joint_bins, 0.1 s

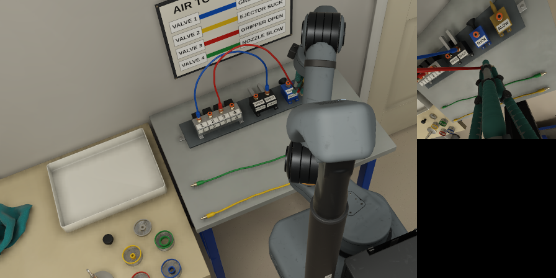R joints -16 48 44 98 16 37 -73, 619 -136 133, 25 11 -96, 18 -98 -7, 15. Torso joints 870. Base. Camera -339 367 1403, 57 -11 -81, -35 -93 -13

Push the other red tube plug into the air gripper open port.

120 141 128 134 159 129 99 11 128 128 128 128
